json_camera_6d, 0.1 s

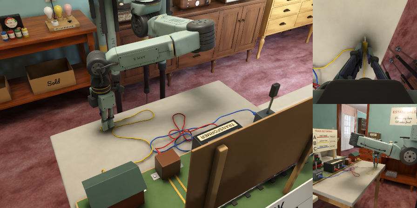R -187 72 930, -1 81 59, -63 -46 62, 12. Base. Camera 650, -1 -79 -61
{"arm": {"position": [-0.187, 0.072, 0.930], "rotation": [-0.774, 0.367, -0.515, -0.633, -0.460, 0.623], "gripper": 0.012}, "base": [0.000, 0.000, 0.000]}

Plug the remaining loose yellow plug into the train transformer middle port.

{"arm": {"position": [-0.170, 0.049, 0.909], "rotation": [-0.728, 0.369, -0.577, -0.685, -0.408, 0.603], "gripper": 0.000}, "base": [0.000, 0.000, 0.000]}
